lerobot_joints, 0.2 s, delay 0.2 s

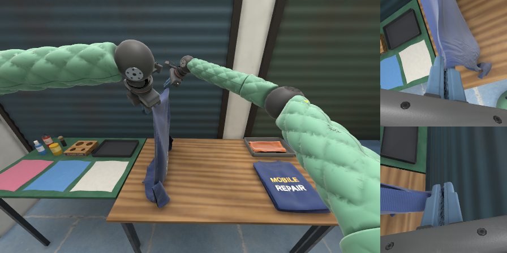R joints 98 13 -83 61 105 -51 111, 1045 159 1337, 38 69 -62, 76 15 63, 4. L joints 115 48 -88 132 80 -100 -139, 631 166 1341, 57 16 -81, -49 -73 -48, 2. Torso joints 746. Base. Head 0 29. Camera 158 4 1532, 87 0 -49, 0 -100 0
{"right_j1.pos": 98.1, "right_j2.pos": 13.1, "right_j3.pos": -83.0, "right_j4.pos": 60.9, "right_j5.pos": 104.8, "right_j6.pos": -50.7, "right_j7.pos": 110.5, "right_grip.pos": 4, "left_j1.pos": 115.0, "left_j2.pos": 48.4, "left_j3.pos": -87.6, "left_j4.pos": 132.0, "left_j5.pos": 80.0, "left_j6.pos": -99.6, "left_j7.pos": -139.1, "left_grip.pos": 2, "t1.pos": 746.4, "forward.pos": 0.0, "left.pos": 0.0, "turn_left.pos": 0.0, "pan.pos": 0.1, "tilt.pos": 28.6}

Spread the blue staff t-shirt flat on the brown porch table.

{"right_j1.pos": 95.1, "right_j2.pos": 16.6, "right_j3.pos": -81.7, "right_j4.pos": 63.2, "right_j5.pos": 105.9, "right_j6.pos": -51.6, "right_j7.pos": 107.9, "right_grip.pos": 0, "left_j1.pos": 113.2, "left_j2.pos": 43.5, "left_j3.pos": -90.1, "left_j4.pos": 132.5, "left_j5.pos": 77.4, "left_j6.pos": -99.4, "left_j7.pos": -133.5, "left_grip.pos": 0, "t1.pos": 745.5, "forward.pos": 0.0, "left.pos": 0.0, "turn_left.pos": 0.0, "pan.pos": 0.1, "tilt.pos": 28.7}
